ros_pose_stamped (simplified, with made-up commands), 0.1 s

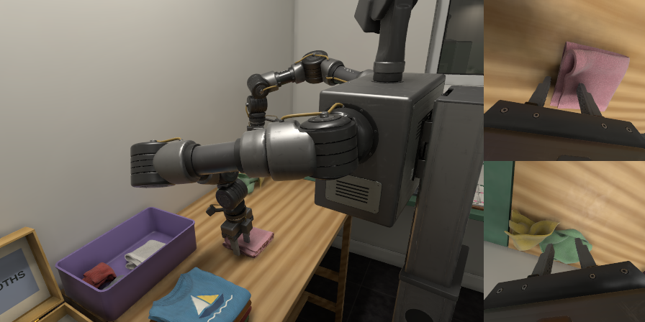R 615 -259 186, 0 0 -100, -65 76 0, 41. L 396 137 27, 2 -17 -98, 9 -98 17, 51. Base. Camera -161 784 662, 59 -71 -37, -78 -63 -4
right_pose: {position: {x: 0.6150, y: -0.2589, z: 0.1860}, orientation: {x: 0.344, y: -0.939, z: 0.000, w: 0.000}}
right_gripper: {position: 0.0409}
left_pose: {position: {x: 0.3956, y: 0.1370, z: 0.0268}, orientation: {x: 0.995, y: 0.045, z: 0.004, w: 0.087}}
left_gripper: {position: 0.0506}
base: {forward: 0.0000, left: 0.0000, turn_left: 0.000}

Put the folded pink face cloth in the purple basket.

right_pose: {position: {x: 0.6150, y: -0.2592, z: 0.1859}, orientation: {x: 0.344, y: -0.939, z: -0.001, w: 0.000}}
left_pose: {position: {x: 0.3956, y: 0.1369, z: 0.0202}, orientation: {x: 0.995, y: 0.044, z: 0.004, w: 0.087}}
